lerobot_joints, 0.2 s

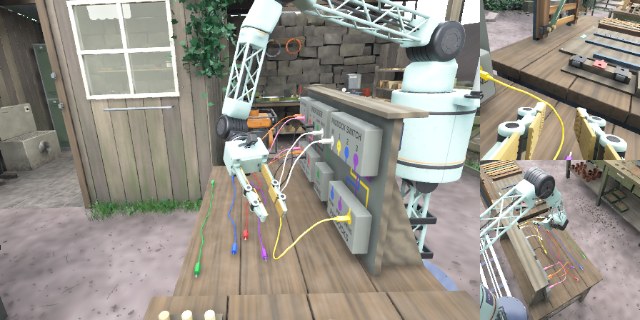R joints -15 70 93 75 64 18, 696 483 134, -32 81 -49, 93 37 0, 44. Torso joints 331. Camera 756 1141 494, 2 -95 -32, -100 -1 -4
{"j1.pos": -15.2, "j2.pos": 70.1, "j3.pos": 93.4, "j4.pos": 74.8, "j5.pos": 63.8, "j6.pos": 18.3, "grip.pos": 25, "t1.pos": 330.7}

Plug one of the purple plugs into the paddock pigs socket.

{"j1.pos": -14.4, "j2.pos": 70.3, "j3.pos": 99.4, "j4.pos": 88.3, "j5.pos": 60.0, "j6.pos": 11.8, "grip.pos": 25, "t1.pos": 330.6}
